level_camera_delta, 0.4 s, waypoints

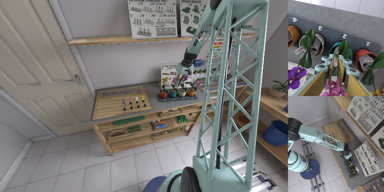R 354 567 850, -5 99 16, -96 0 -29, 11. Camera 744, 0 65 76, 100 0 0

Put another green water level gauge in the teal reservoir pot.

R500506500500500500496
